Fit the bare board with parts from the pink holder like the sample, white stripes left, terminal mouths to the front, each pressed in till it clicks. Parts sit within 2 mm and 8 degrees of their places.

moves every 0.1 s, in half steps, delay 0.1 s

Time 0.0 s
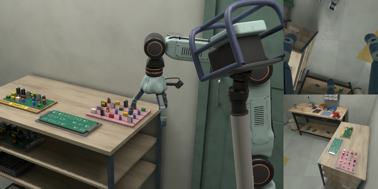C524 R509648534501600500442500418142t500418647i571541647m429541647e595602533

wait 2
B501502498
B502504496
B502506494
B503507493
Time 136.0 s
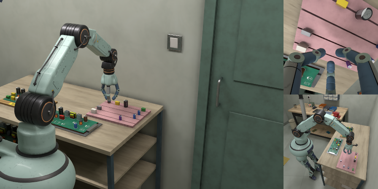C524 R461707698500600500584500446025t500479646i517510647m483510646e429602628

R611500514501494498500
R612504512501492498500
R609506513501492498500
R602510513501494498500
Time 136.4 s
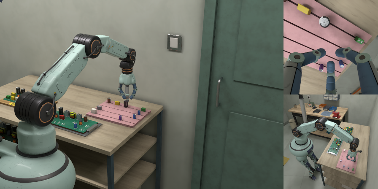C524 R483708700500600500587500450025t500479646i517510647m483510646e438612630

R589516511501496498500
R569522508
R540522505
R519518503
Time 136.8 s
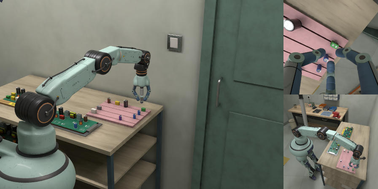C524 R501712702500600501588500453025t500479646i517510647m483510646e450634632

hold
hold
hold
hold
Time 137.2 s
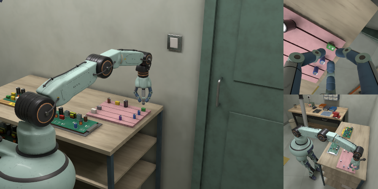C524 R501713702501600501588500453025t500479646i517510647m483510646e450636632

R499512502500498500500
R498526503502498501500
R498534503
R499534502
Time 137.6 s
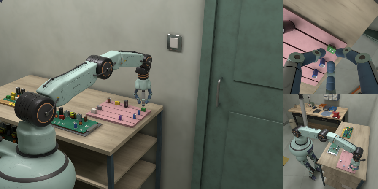C524 R501718703500600501588500453025t500479646i517510647m483510646e451638633

R499532502
R500530500
R500520500
R500512500t500505500i496497500m504498500
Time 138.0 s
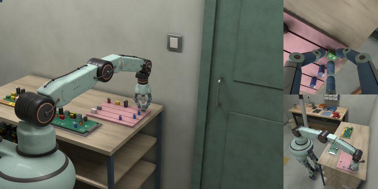C524 R501724703500600501588500453025t500479646i517510647m483510646e451641633

hold
Rt500505500i495497500m504497500
Rt500505500i495498500m504497500
Rt500505500i499500500m501500500
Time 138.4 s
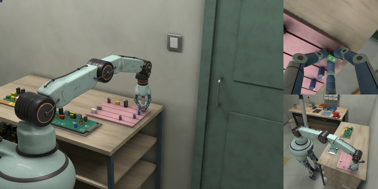C524 R501725703500600502588500453016t500484647i514508647m486508647e451642633

Rt500501499i497499498m503499498
Rt500504498i493496496m507496496
Rt500506496i488493493m511493493
R500498500t500508496m512493494
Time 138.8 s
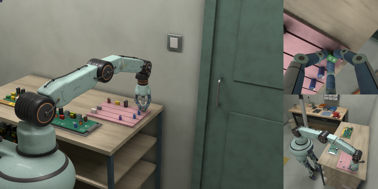C524 R501725703500600502588500453013t500486646i513507646m487507646e451642633

R500486500m511495494
R501470498m511495495
R499446497
R493430496500496500500
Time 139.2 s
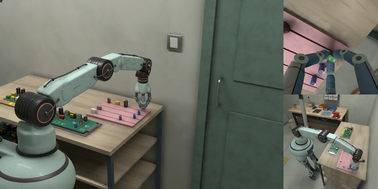C524 R501718703500600502588500453012t500487646i512506646m487507646e450638632

R473438482500476500500
R449456464498456499500
R436468452498438499500
R430480446497420501500
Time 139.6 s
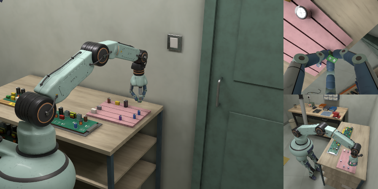C524 R494708697501600502597500475012t500487646i512506646m487507646e447621629

R428492445497410501500
R427498444497408501500
R426500446497408501500
R427500447497408501500
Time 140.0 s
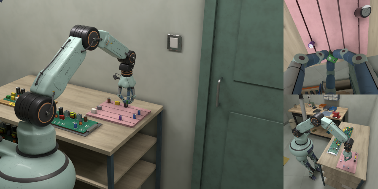C524 R476706684500600501587499549012t500487646i512506646m487507646e436597620

R428500445497408501500
R428502445499408502500
R429502448499408502500
R429500448498408499500
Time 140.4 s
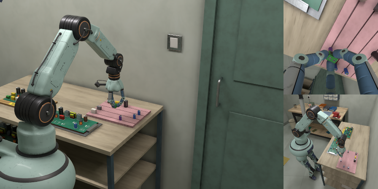C524 R460706672499600501534499594012t500487646i512506646m487507646e428586613

R427500447498408499500
R426500446499406502500
R427502447499406502500
R429504448497408501500
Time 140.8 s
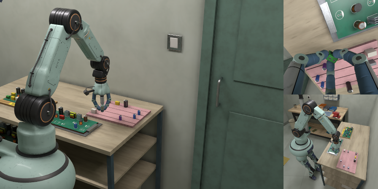C524 R446706661499600501473499596012t500487646i512506646m487507646e421580608

R427506447497410501500
R426510446499412502500
R434520451499430502500
R449536461499458502500
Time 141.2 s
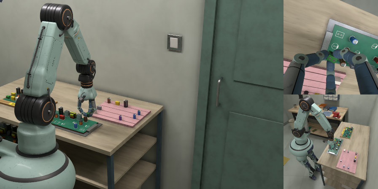C524 R428709648499600500416500555012t500487646i512506646m487507646e413574602

R469542477499482502500i489495495m512496495
R487538491
R497524498
R500510500
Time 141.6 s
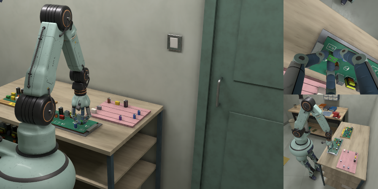C524 R424716645499600499412499548012t500487646i513507646m488508646e413576605

hold
hold
R503510502
R503522502
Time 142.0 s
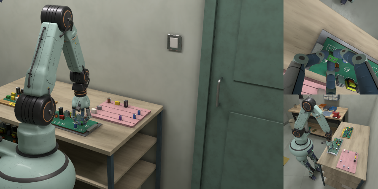C524 R424717645499600499412499548012t500487646i513507647m488508646e414577607

R503524502i488496494m511495494
R502518501
R501512498
R501508498
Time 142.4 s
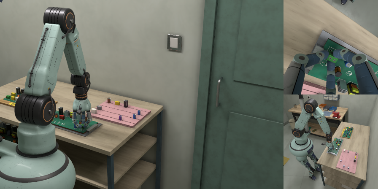C524 R424722645498600499412499548012t500487646i513507646m487507646e415580610

R500506500
R500506500
R500506500
R500506500
hold
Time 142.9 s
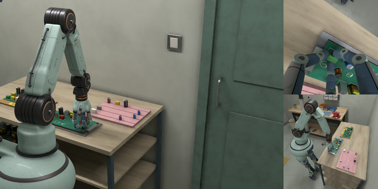C524 R425722645499600499412499548012t500487646i512507646m488507646e415580611

hold
R500500500
R500494500
R498496499
hold
R498502499
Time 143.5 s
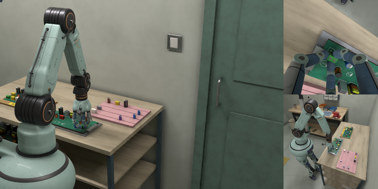C524 R424722645499600499412499548012t500487646i512507646m487507646e415579610

R500504500
R500504500
R500506500
R500506500
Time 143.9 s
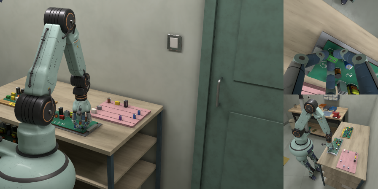C524 R424722645499600499412499548012t500487645i512507646m487507646e415580611

R500506500
hold
hold
R500508500t500508496i485494492m515494492
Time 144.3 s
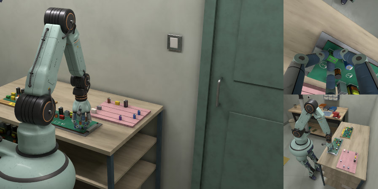C524 R424722645498600499412499548012t500487645i512507646m487507646e415580611

R500512500t500516491i476488484m524489484
R500518500t500522486i469484476m531485476
R500522500
R499524502
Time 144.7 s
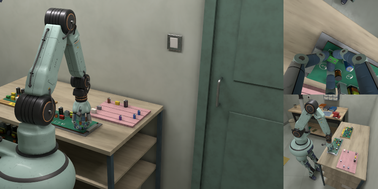C524 R424724645498600499412499548009t500489644i512506645m488506645e416581612

R499524502i470483477m529484478
hold
hold
R499514502
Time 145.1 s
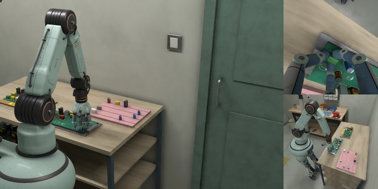C524 R424725645498600500412499548009t500489644i512506645m488506644e416581613

R500506500
R499502502
R499498502
hold
